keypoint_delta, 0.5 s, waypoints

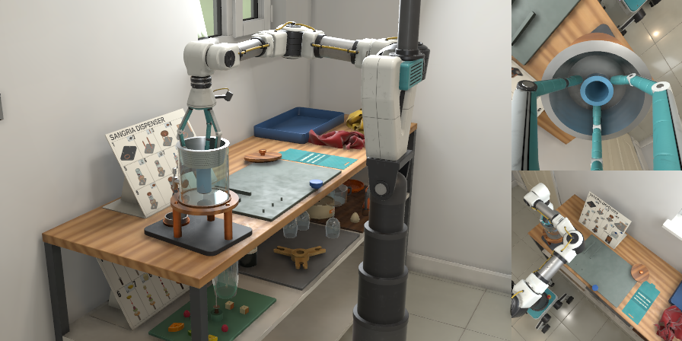R -157 584 1861, 0 100 0, -21 0 -98, 56, tips 0 -34 199, 29 17 199, -30 18 199. Base. Camera 846, 0 32 95, 100 1 0

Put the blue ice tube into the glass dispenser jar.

R503468503501500505499500496t500500500i503501500m497501500 B500500500
